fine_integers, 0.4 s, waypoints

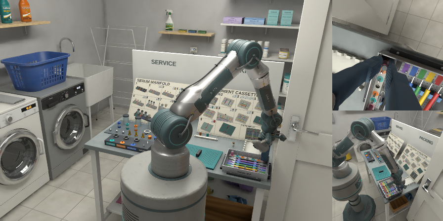R 593 -86 37, 16 10 -98, -85 -49 -19, 13. Base. Camera -596 -723 786, 59 71 -37, 77 -63 2
59315,-8592,3732,-25711,14912,-1416,1288,0,0,0

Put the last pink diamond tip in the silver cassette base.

59302,-8652,4880,-25710,14914,-1414,1593,-6,3,-2
